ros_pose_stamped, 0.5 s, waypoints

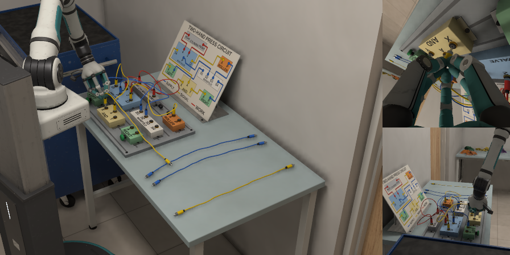R 442 213 110, 0 -57 -82, 95 -25 17, 7, tips 0 -12 147, 11 -4 147, 8 9 148, -6 9 147, -10 -4 146. Base. Camera -770 -1561 1346, 58 59 -55, 71 -70 0
pose: {position: {x: 0.4422, y: 0.2134, z: 0.1097}, orientation: {x: 0.771, y: 0.562, z: -0.177, w: 0.242}}
gripper: {position: 0.0072}
thumb: {thumb_x: 0.0000, thumb_y: -0.0119, thumb_z: 0.1474}
index: {index_x: 0.0113, index_y: -0.0040, index_z: 0.1471}
middle: {middle_x: 0.0076, middle_y: 0.0094, middle_z: 0.1478}
ring: {ring_x: -0.0064, ring_y: 0.0088, ring_z: 0.1468}
little: {little_x: -0.0097, little_y: -0.0036, little_z: 0.1463}
base: {forward: 0.0000, left: 0.0000, turn_left: 0.000}

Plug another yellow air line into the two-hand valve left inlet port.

pose: {position: {x: 0.4435, y: 0.2087, z: 0.0961}, orientation: {x: 0.770, y: 0.564, z: -0.173, w: 0.242}}
gripper: {position: 0.0000}
thumb: {thumb_x: 0.0000, thumb_y: -0.0106, thumb_z: 0.1469}
index: {index_x: 0.0099, index_y: -0.0036, index_z: 0.1464}
middle: {middle_x: 0.0061, middle_y: 0.0078, middle_z: 0.1469}
ring: {ring_x: -0.0034, ring_y: -0.0082, ring_z: 0.1378}
little: {little_x: -0.0024, little_y: 0.0086, little_z: 0.1395}
base: {forward: 0.0001, left: -0.0002, turn_left: 0.000}
